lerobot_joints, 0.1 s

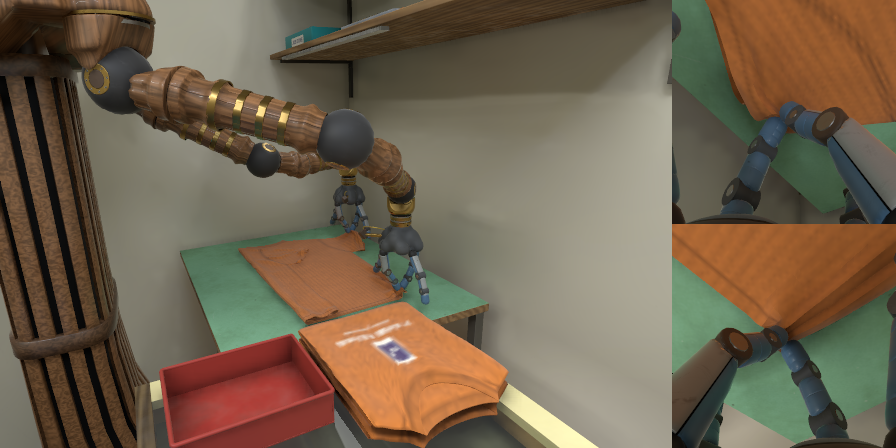R joints 40 77 -111 81 79 -67 44, 736 -245 862, 0 0 -100, 100 3 0, 0, tips 0 -9 180, 126 0 173, 0 10 180, -116 0 177. L joints -26 59 71 59 -54 -88 -18, 835 261 885, 0 0 -100, -99 -17 0, 0, tips 0 8 181, 115 0 177, 0 -10 181, -123 0 175. Torso joints 451. Base. Camera 88 -1196 1377, 41 87 -28, 90 -43 -3
{"right_j1.pos": 39.9, "right_j2.pos": 76.8, "right_j3.pos": -111.0, "right_j4.pos": 81.2, "right_j5.pos": 79.0, "right_j6.pos": -67.5, "right_j7.pos": 44.4, "right_grip.pos": 0, "right_thumb_x.pos": 0.0, "right_thumb_y.pos": -8.7, "right_thumb_z.pos": 180.1, "right_index_x.pos": 125.5, "right_index_y.pos": 0.0, "right_index_z.pos": 173.3, "right_middle_x.pos": 0.0, "right_middle_y.pos": 10.3, "right_middle_z.pos": 180.0, "right_ring_x.pos": -115.8, "right_ring_y.pos": 0.0, "right_ring_z.pos": 176.9, "left_j1.pos": -26.5, "left_j2.pos": 58.9, "left_j3.pos": 71.2, "left_j4.pos": 58.6, "left_j5.pos": -53.9, "left_j6.pos": -87.6, "left_j7.pos": -17.6, "left_grip.pos": 0, "left_thumb_x.pos": 0.0, "left_thumb_y.pos": 8.2, "left_thumb_z.pos": 180.9, "left_index_x.pos": 115.4, "left_index_y.pos": 0.0, "left_index_z.pos": 177.0, "left_middle_x.pos": -0.3, "left_middle_y.pos": -10.0, "left_middle_z.pos": 180.6, "left_ring_x.pos": -122.8, "left_ring_y.pos": 0.0, "left_ring_z.pos": 174.8, "t1.pos": 451.2, "forward.pos": 0.0, "left.pos": 0.0, "turn_left.pos": 0.0}

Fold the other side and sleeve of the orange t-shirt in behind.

{"right_j1.pos": 40.0, "right_j2.pos": 76.9, "right_j3.pos": -110.9, "right_j4.pos": 81.5, "right_j5.pos": 79.1, "right_j6.pos": -67.6, "right_j7.pos": 44.5, "right_grip.pos": 0, "right_thumb_x.pos": 0.0, "right_thumb_y.pos": 10.2, "right_thumb_z.pos": 168.5, "right_index_x.pos": 128.7, "right_index_y.pos": 0.0, "right_index_z.pos": 171.2, "right_middle_x.pos": 0.0, "right_middle_y.pos": -15.8, "right_middle_z.pos": 162.6, "right_ring_x.pos": -115.0, "right_ring_y.pos": 0.0, "right_ring_z.pos": 177.3, "left_j1.pos": -26.7, "left_j2.pos": 59.0, "left_j3.pos": 71.1, "left_j4.pos": 59.1, "left_j5.pos": -54.0, "left_j6.pos": -88.3, "left_j7.pos": -17.7, "left_grip.pos": 0, "left_thumb_x.pos": 0.0, "left_thumb_y.pos": -12.2, "left_thumb_z.pos": 168.5, "left_index_x.pos": 115.1, "left_index_y.pos": 0.0, "left_index_z.pos": 177.1, "left_middle_x.pos": 0.0, "left_middle_y.pos": 17.1, "left_middle_z.pos": 163.2, "left_ring_x.pos": -128.8, "left_ring_y.pos": 0.0, "left_ring_z.pos": 170.4, "t1.pos": 451.2, "forward.pos": 0.2, "left.pos": 0.2, "turn_left.pos": 0.0}
